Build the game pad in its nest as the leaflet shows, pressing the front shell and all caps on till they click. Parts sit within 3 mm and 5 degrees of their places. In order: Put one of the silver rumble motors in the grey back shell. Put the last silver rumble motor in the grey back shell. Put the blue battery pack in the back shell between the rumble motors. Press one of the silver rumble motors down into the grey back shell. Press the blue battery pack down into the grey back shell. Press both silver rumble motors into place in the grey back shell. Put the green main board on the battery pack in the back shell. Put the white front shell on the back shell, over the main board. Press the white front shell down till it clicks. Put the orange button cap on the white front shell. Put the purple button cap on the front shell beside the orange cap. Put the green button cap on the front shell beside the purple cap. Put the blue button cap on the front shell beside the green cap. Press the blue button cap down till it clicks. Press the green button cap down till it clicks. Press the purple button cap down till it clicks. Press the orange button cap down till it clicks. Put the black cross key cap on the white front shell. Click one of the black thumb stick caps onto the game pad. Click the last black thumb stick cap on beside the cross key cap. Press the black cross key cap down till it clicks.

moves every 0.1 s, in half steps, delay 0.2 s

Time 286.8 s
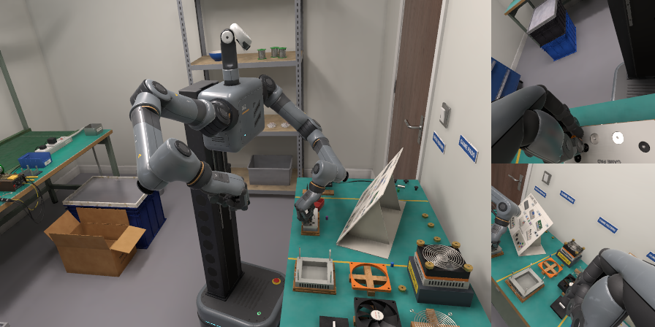C526 R481623435506598518599492513000t524544581i524547624m506544575r487540567e425566500 L548715550520598507593479531000t516462624i524445625m506446624r486457556e563652636

L500502500
hold
L500502500
L497502499
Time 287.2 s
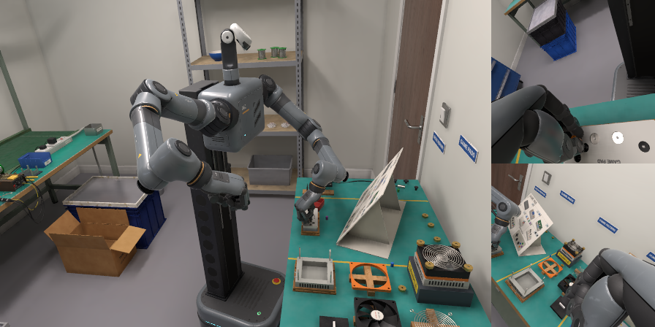C526 R481623435506598518599492513000t524544581i524547624m506544575r487540567e425566500 L548715550520598507593479531000t516462624i524445625m506446624r486457556e563652636

hold
L496502500
hold
hold
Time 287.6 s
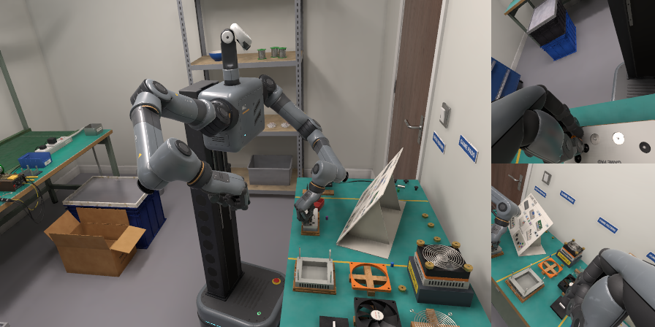C526 R481623435506598518599492513000t524544581i524547624m506544575r487540567e425566500 L547715550520598507593479531000t516462624i524445625m506446624r486457556e563652636

hold
L497502499
L497502499499500503500
L503502501494500515500
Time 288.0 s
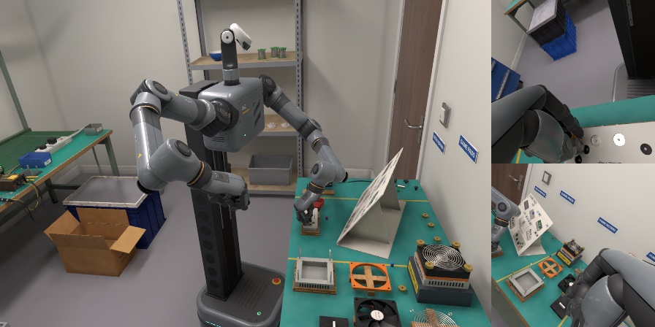C526 R481623435506598518599492513000t524544581i524547624m506544575r487540567e425566500 L547715550520598507593479531000t516462624i524445625m506446624r486457556e563652635

L508502502492500527500
L511502503491500533500
L510504506490500531500
L509504504492500523500
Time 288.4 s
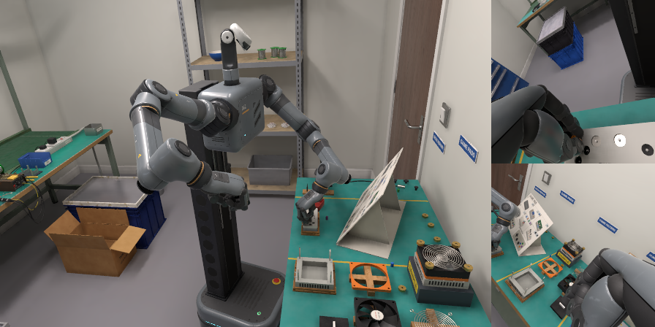C526 R481623435506598518599492513000t524544581i524547624m506544575r487540567e425566500 L547715550504600502595496531000t516462624i524445625m506446624r486457556e562654637

L506506503494500515500
hold
hold
L500494500
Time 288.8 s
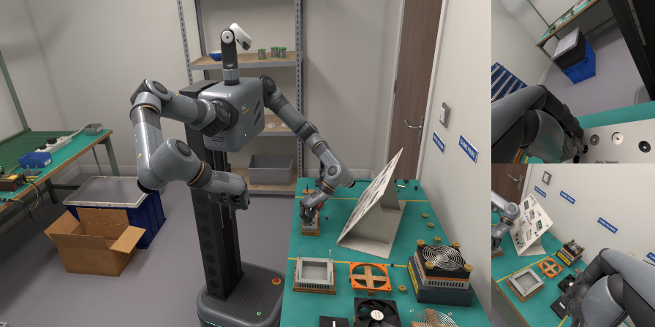C526 R481623435506598518599492513000t524544581i523547624m506544575r487540567e425566500 L548715550492600497595509531000t516462624i524445625m506446624r486457556e560656638

L501484502e498502501
L500478500
L500480500
L500486500
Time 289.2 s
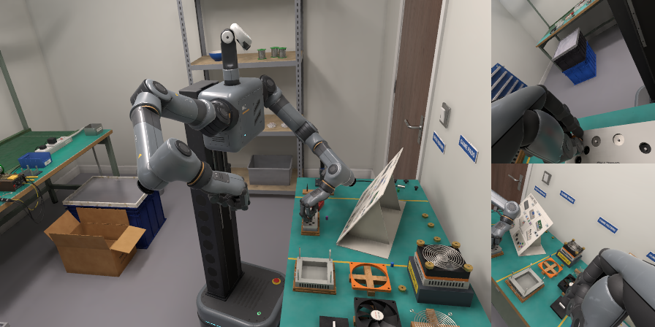C526 R481623435506598518599492513000t524544581i524547624m506544575r487540567e425566500 L548712551492600497595509531000t516462624i524445625m506446624r486457556e560656639

hold
hold
hold
L499490489501492502500
L496480480501484502500
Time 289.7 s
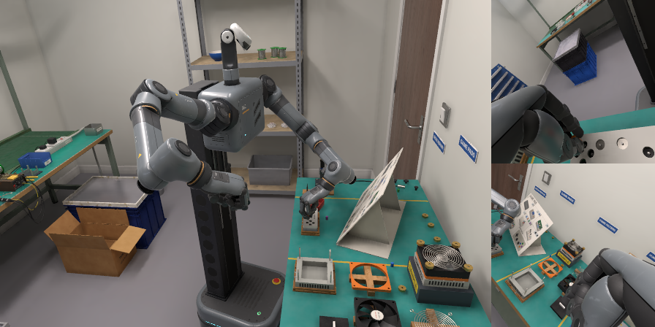C526 R481623435506598518599492513000t524544581i524547624m506544575r487540567e425566500 L548711551492600497595508531000t516462624i524445625m506446624r486457556e560655639

L492478473500476500500
L489482467500470500500
L491488466500466500500
L491494466498464501500
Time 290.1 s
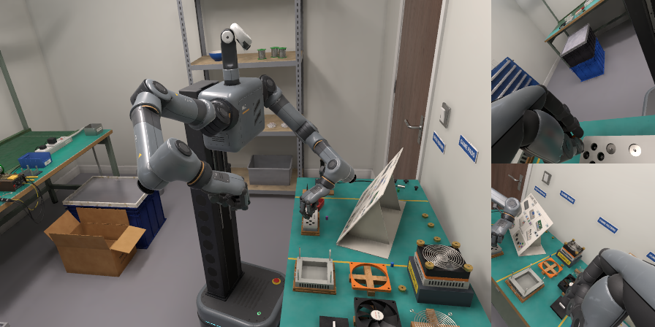C526 R481623435506598518599492513000t524544581i524547624m506544575r487540567e425566500 L547707546492600497590509544000t516462624i524445625m506446624r486457556e560656639

L491500466497462499500
L491502466497462499500
L492504468500462500500
L492504468500464500500
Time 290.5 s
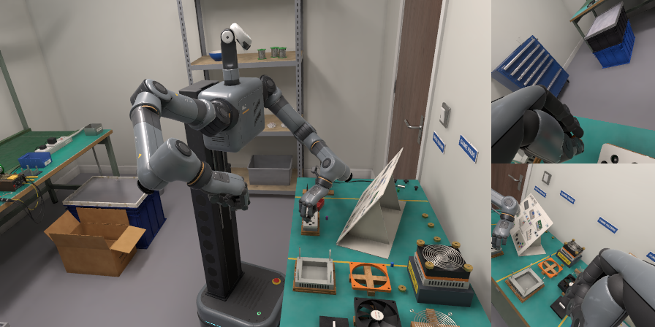C526 R481623435506598518599492513000t524544581i524547624m506544575r487540567e425566500 L545706538493600494574509566000t516462624i524445625m506446624r486457556e558658640

L493506470498464501500
L491508471498462501500
L490514469500462500500
L491520466500464500500
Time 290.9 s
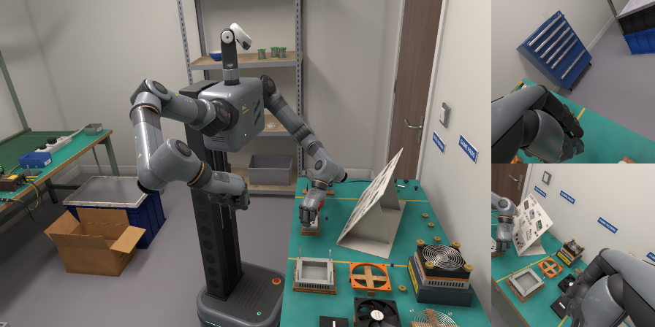C526 R481623435506598518599492513000t524544581i524547624m506544575r487540567e425566500 L544708532495600493554509584000t516462624i524445625m506446624r486457556e555660640

L491534466500468500500
L489544467499474498500
L493542474499482498500
L496532484499490498500
